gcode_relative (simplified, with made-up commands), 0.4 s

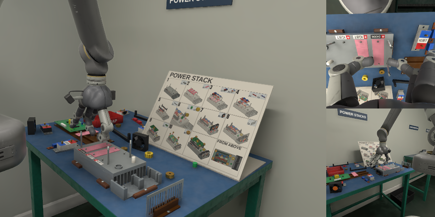R 461 30 84, 0 1 -100, 32 95 1, 33, tips 0 -29 158, 30 123 159, 0 27 160, -30 124 157. Base. Camera -134 -564 391, 84 49 -24, 51 -86 6

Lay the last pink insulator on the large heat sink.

G91 G1 X22.9 Y30.6 Z7.7 A-0.6 B-0.2 C-27.3 S32.8
M100 (index) 0.0 0.9 -1.1
